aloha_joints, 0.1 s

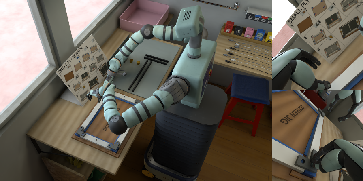R joints 101 9 -131 60 4 19 102, 518 87 53, 0 0 -100, 29 96 1, 0, tips 13 38 103, 19 43 105, 3 40 104. L joints 52 67 -60 112 53 -70 89, 519 252 128, 10 0 -99, -99 0 -10, 42, tips 12 -12 105, 18 -66 105, 3 -66 105. Torso joints 289. Base. Camera -153 1077 1384, 28 -60 -75, -90 -43 0
[0.903, 1.175, -1.051, 1.962, 0.929, -1.229, 1.548, 0.52, 0.012, -0.012, 0.105, 0.018, -0.066, 0.105, 0.003, -0.066, 0.105, 1.758, 0.162, -2.287, 1.052, 0.063, 0.330, 1.780, 0.00, 0.013, 0.038, 0.103, 0.019, 0.043, 0.105, 0.003, 0.040, 0.104, 0.289, 0.000, 0.000, 0.000]

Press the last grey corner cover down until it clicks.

[0.906, 1.174, -1.051, 1.957, 0.932, -1.225, 1.543, 0.52, 0.012, -0.011, 0.105, 0.017, -0.067, 0.105, 0.003, -0.066, 0.105, 1.739, 0.148, -2.291, 1.026, 0.059, 0.339, 1.775, 0.00, 0.014, 0.052, 0.097, 0.017, 0.033, 0.101, 0.004, 0.036, 0.102, 0.288, 0.000, 0.000, 0.000]
